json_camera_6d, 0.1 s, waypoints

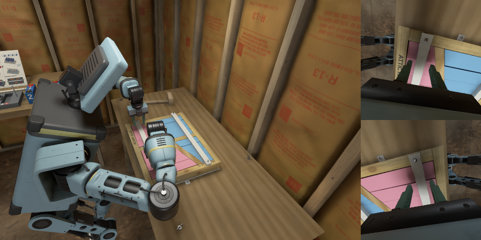R -110 208 971, -3 80 59, -91 22 -34, 44. L -249 19 1219, -3 81 59, 92 -21 34, 44. Base. Camera 843, 4 -81 -59
{"right": {"position": [-0.110, 0.208, 0.971], "rotation": [0.404, 0.552, -0.729, -0.914, 0.217, -0.343], "gripper": 0.044}, "left": {"position": [-0.249, 0.019, 1.219], "rotation": [-0.400, -0.551, 0.732, 0.916, -0.211, 0.341], "gripper": 0.044}, "base": [0.000, 0.000, 0.000]}

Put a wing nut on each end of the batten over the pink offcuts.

{"right": {"position": [-0.110, 0.200, 0.965], "rotation": [0.404, 0.558, -0.724, -0.914, 0.216, -0.344], "gripper": 0.044}, "left": {"position": [-0.249, 0.011, 1.213], "rotation": [-0.405, -0.554, 0.727, 0.913, -0.213, 0.347], "gripper": 0.044}, "base": [0.000, 0.000, 0.000]}
